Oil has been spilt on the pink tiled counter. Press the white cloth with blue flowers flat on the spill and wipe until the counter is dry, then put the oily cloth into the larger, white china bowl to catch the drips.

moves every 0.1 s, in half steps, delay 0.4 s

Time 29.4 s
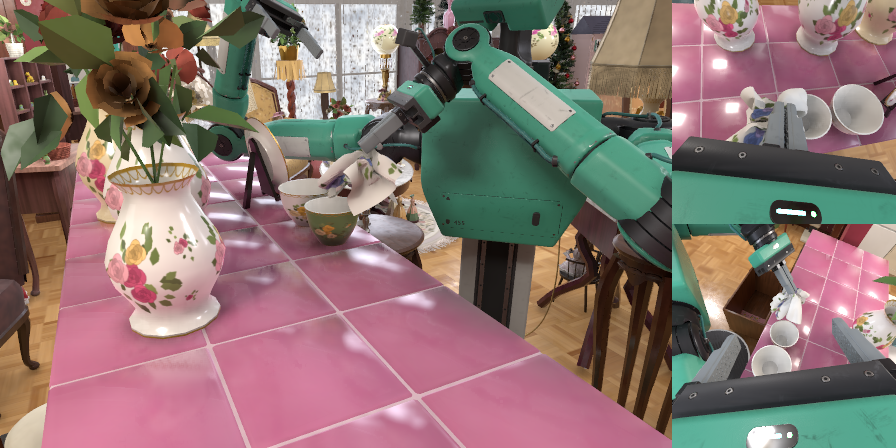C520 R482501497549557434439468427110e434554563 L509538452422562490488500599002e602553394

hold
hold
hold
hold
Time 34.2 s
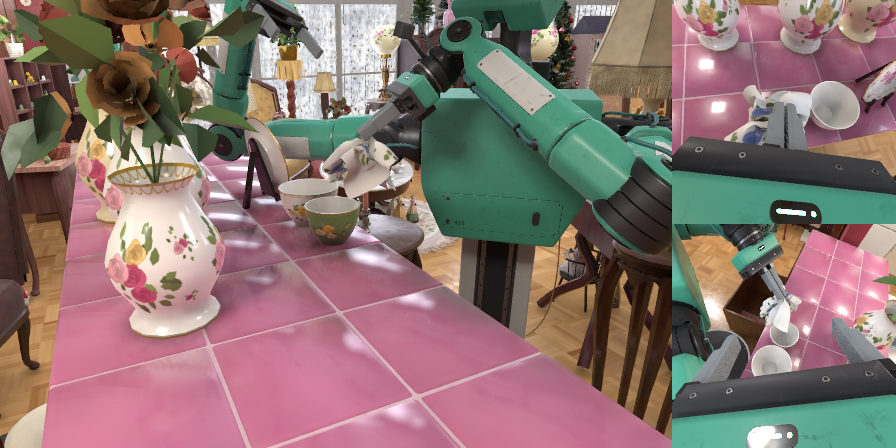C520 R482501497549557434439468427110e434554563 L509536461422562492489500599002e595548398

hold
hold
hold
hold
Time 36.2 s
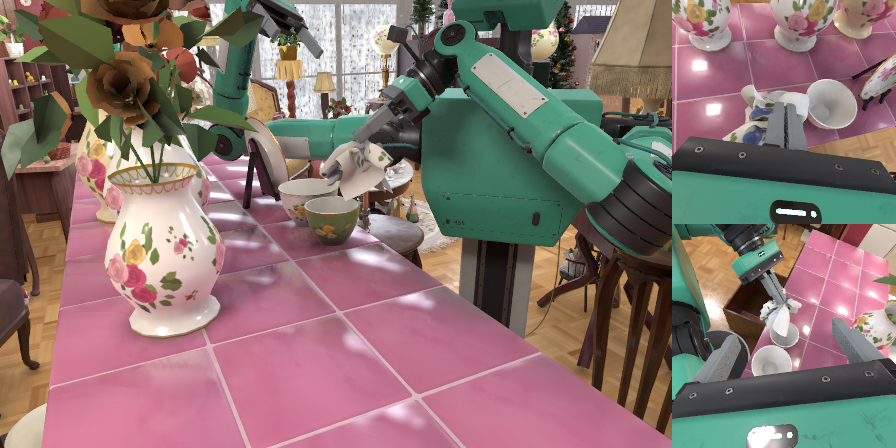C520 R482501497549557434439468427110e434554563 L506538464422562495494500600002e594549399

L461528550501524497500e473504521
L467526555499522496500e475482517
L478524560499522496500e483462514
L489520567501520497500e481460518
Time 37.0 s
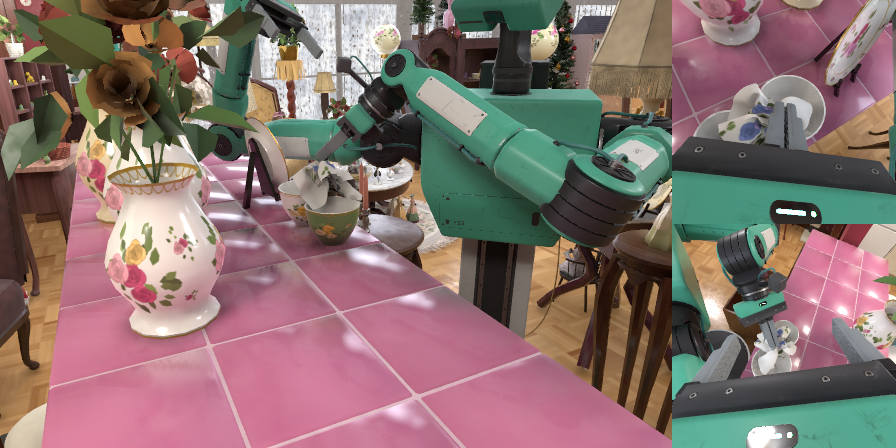C520 R482501497549557434439468427110e434554563 L490551486428567518525500597002e582550407

L452528508500508500500e484494516
L464538483
L482546469
L496548472500500500500
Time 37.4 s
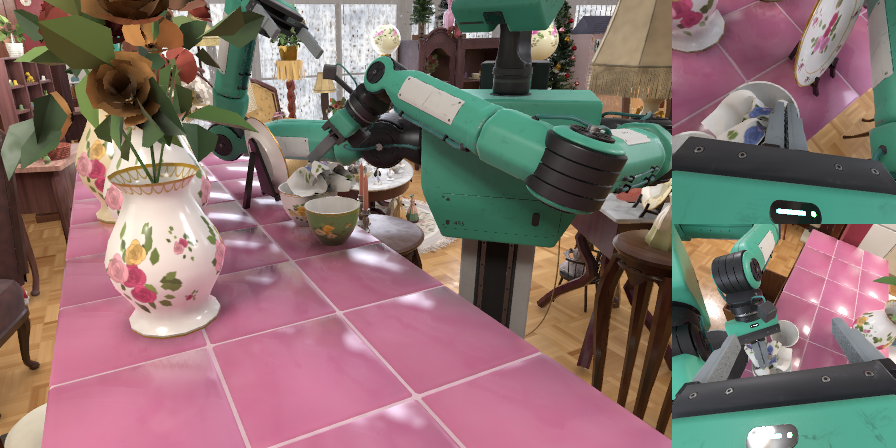C520 R482501497549557434439468427110e434554563 L485555498433569526536500593002e577540412

L502546484
L504536495
L504524499
L506512501
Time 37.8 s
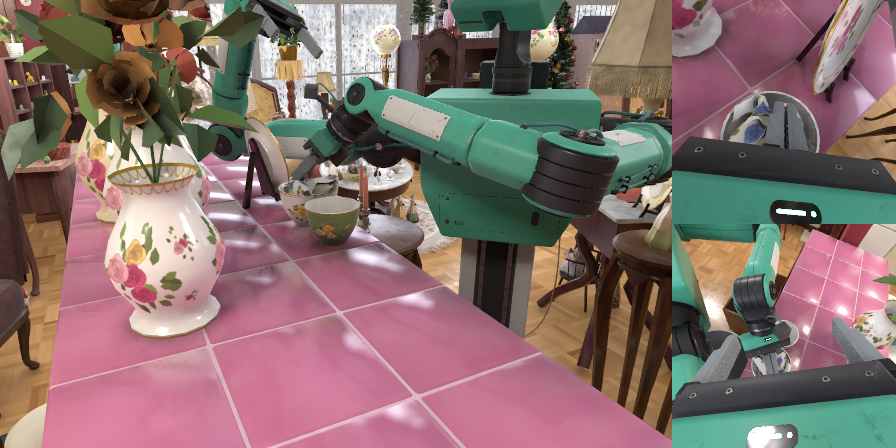C520 R482501496549557434439468427110e434554563 L478564494433569528539500592002e576542412

hold
hold
L503498501
hold
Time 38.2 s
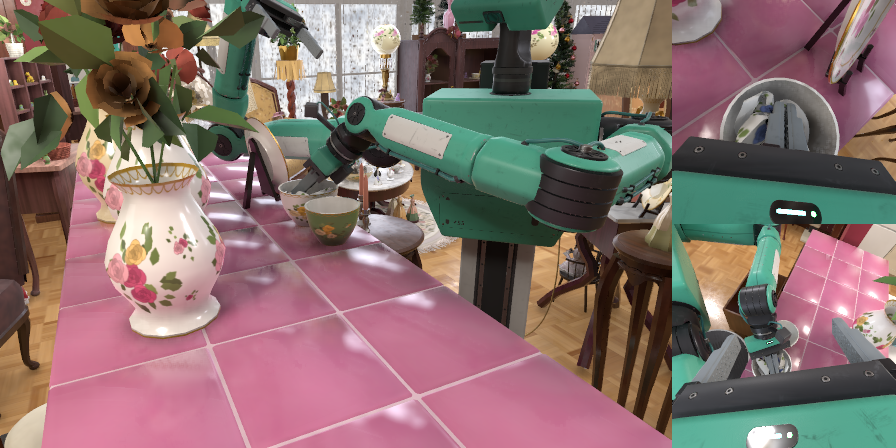C520 R482501497549557434439468427110e434554563 L478571493434569528539500592002e578547411

hold
hold
hold
hold
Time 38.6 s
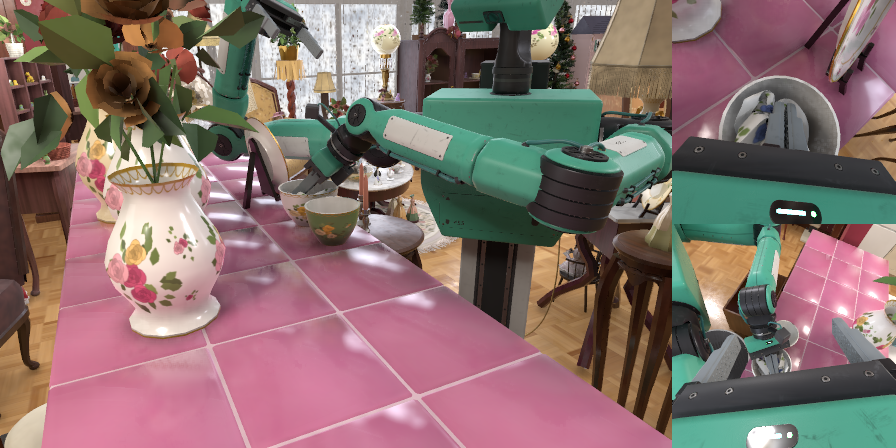C520 R482501497549557434439468427110e434554563 L478571493434569528539500592002e578547411

hold
hold
hold
hold
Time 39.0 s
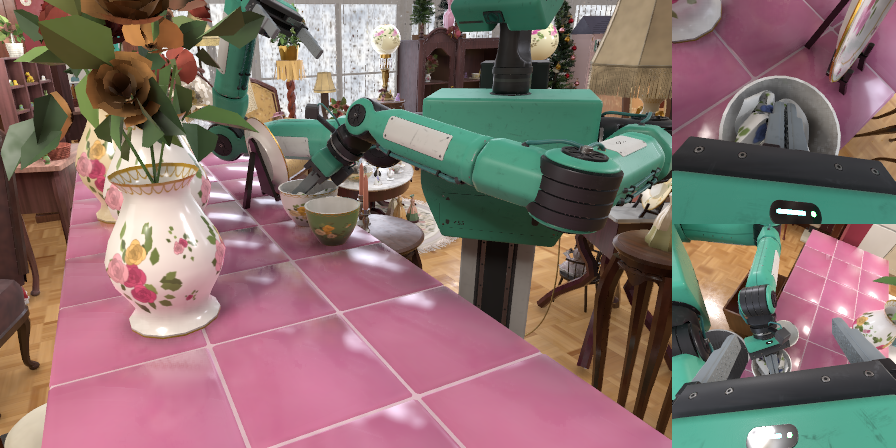C520 R482501497549557434439468427110e434554563 L478571493434569528539500592002e578547411

hold
L506498501500500500534
L509498499
L512498497
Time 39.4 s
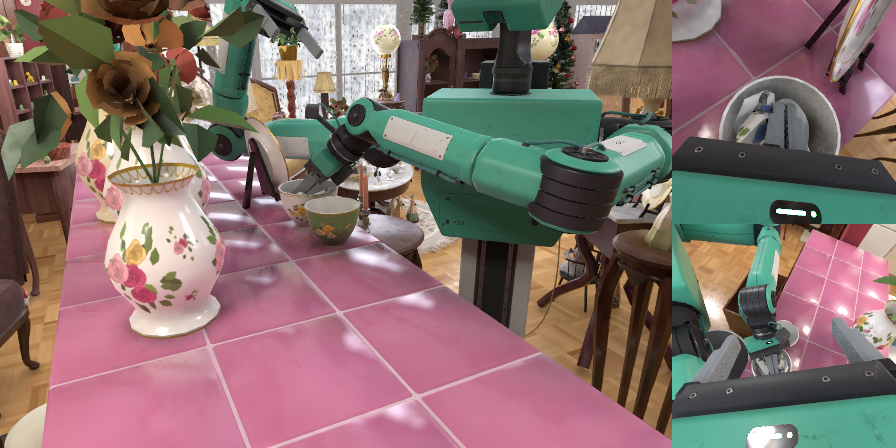C520 R482501497549557434439468427110e434554563 L478571493434569528539500592002e578547411

L512496497
L512492497
L512486499
L513472498
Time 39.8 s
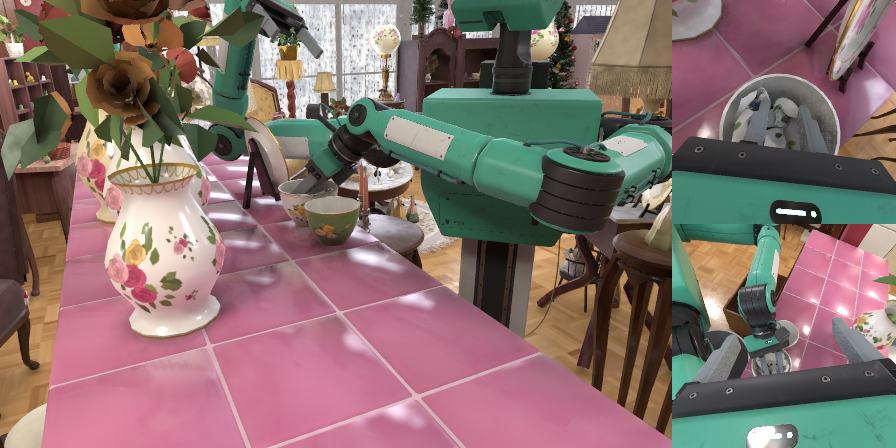C520 R482501497549557434439468427110e434554563 L479571492434569528539500592036e578547410

L516454494500500500503
L526432485
L537418476500498500503
L546416464499492503500
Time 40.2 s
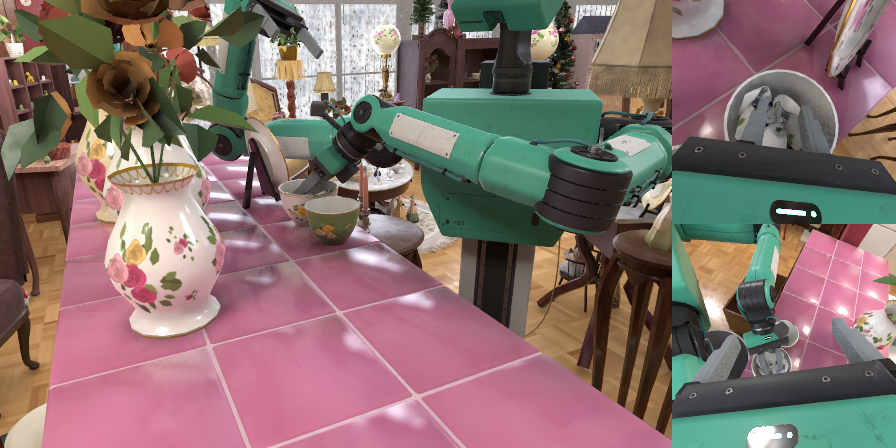C520 R482501497549557434439468427110e434554563 L481569492434569528539500592036e579547409

L551424454502486506504
L558436442503480508500
L559446434501476509500
L559454434501476509500
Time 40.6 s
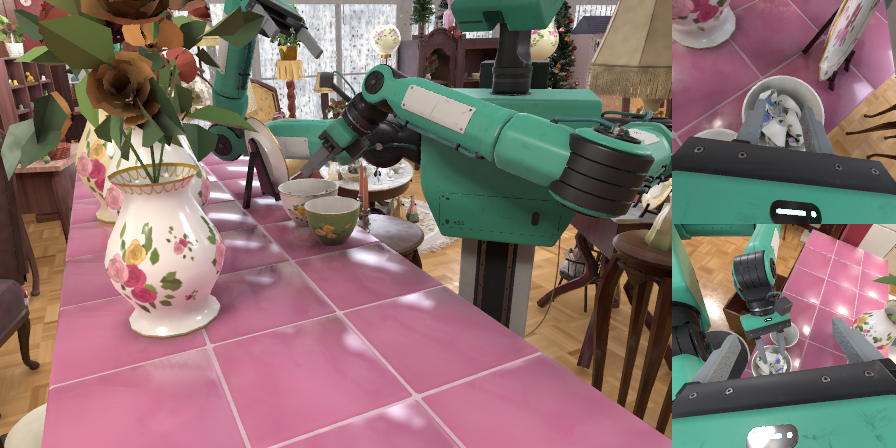C520 R482501497549557434439468427110e434554563 L486555487433569527538500593042e583540407

L555462439503480508504
L545470448502484506500
L534478461501486504500
L520488479
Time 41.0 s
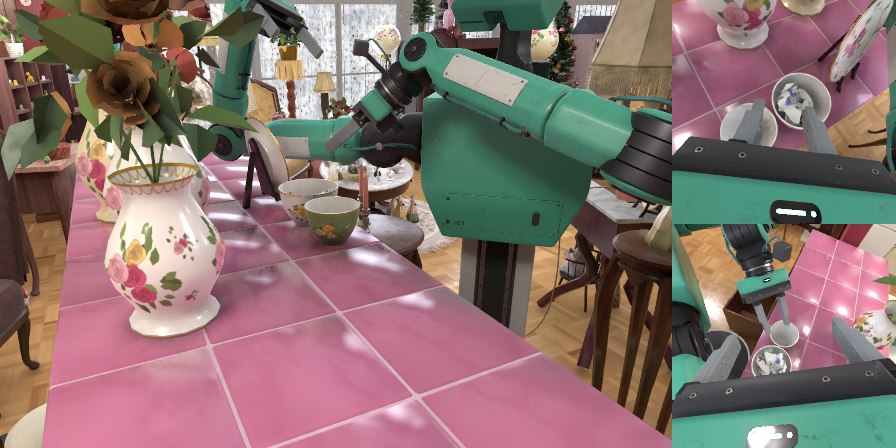C520 R482501496549557434439468427110e434554563 L498542475426565517523501597046e596534399

hold
hold
hold
hold
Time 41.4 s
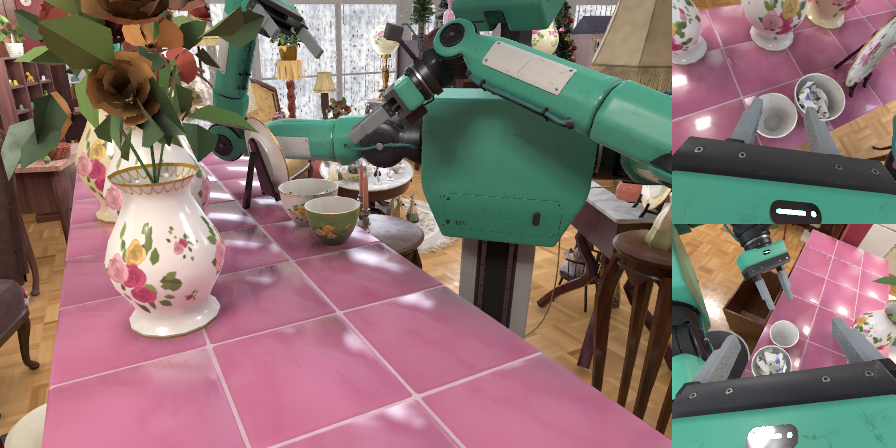C520 R482501496549557434439468427110e434554563 L506537464422561509512500599050e607532394

hold
hold
hold
hold
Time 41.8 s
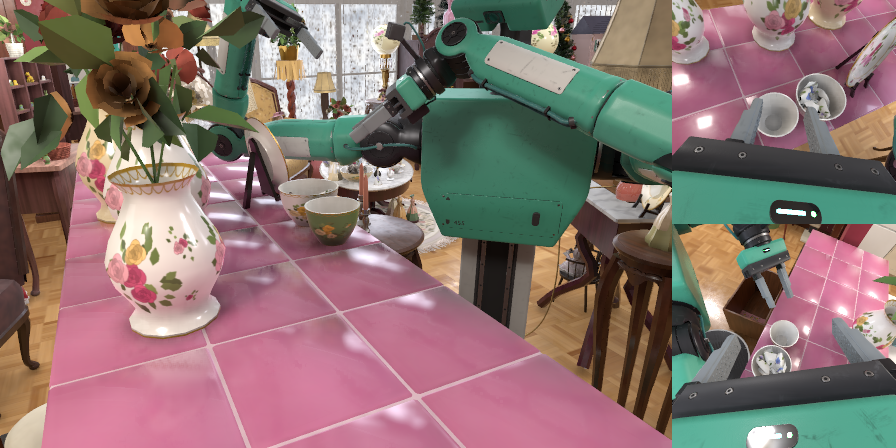C520 R482501497549557434439468427110e434554563 L506537464422561509512500599050e608532393

hold
hold
hold
hold
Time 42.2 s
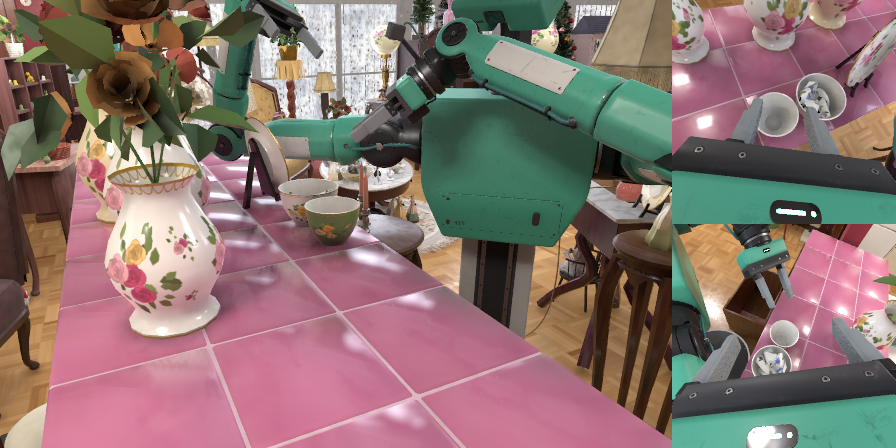C520 R482501497549557434439468427110e434554563 L506537464422561509512500599050e608532393

hold
hold
hold
hold
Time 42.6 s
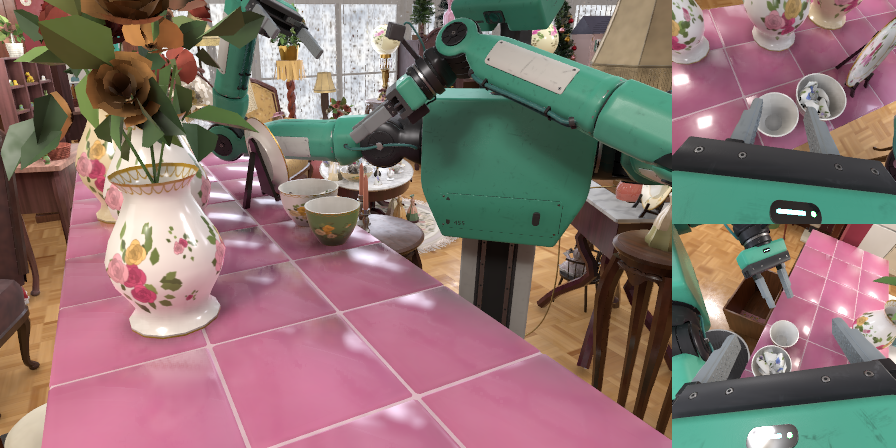C520 R482501497549557434439468427110e434554563 L506537464422561509512500599050e608532393

hold
hold
hold
hold
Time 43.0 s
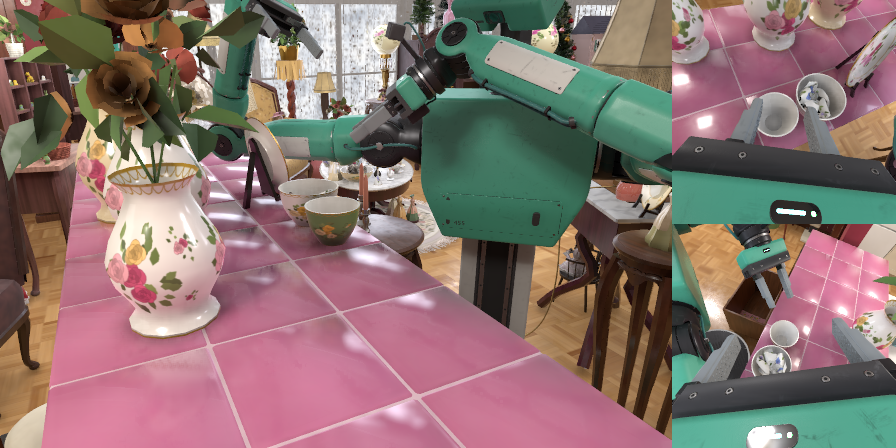C520 R482501497549557434439468427110e434554563 L506537464422561509512500599050e608532393

done
